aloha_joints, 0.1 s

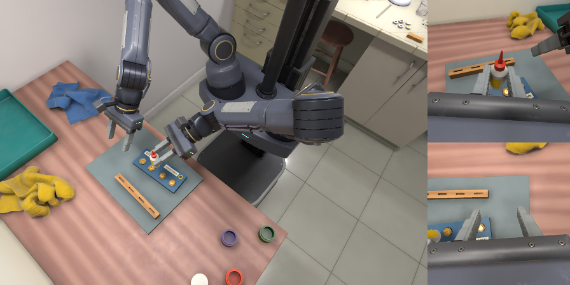R joints 25 30 42 107 108 -40 53, 547 -187 134, 52 4 -85, 6 -100 0, 60. L joints -7 47 34 121 39 -55 122, 509 -56 139, 84 -32 -45, -35 -94 0, 26. Torso joints 483. Base. Camera 681 280 841, -41 -30 -86, -66 75 5
[-0.126, 0.816, 0.597, 2.110, 0.676, -0.961, 2.132, 0.23, 0.442, 0.520, 0.731, 1.875, 1.878, -0.702, 0.932, 0.55, 0.483, 0.000, 0.000, 0.000]

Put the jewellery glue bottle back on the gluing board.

[-0.232, 0.916, 0.596, 2.014, 0.723, -1.007, 2.103, 0.21, 0.543, 0.502, 0.726, 1.831, 1.925, -0.673, 0.828, 0.55, 0.483, 0.000, 0.000, 0.000]
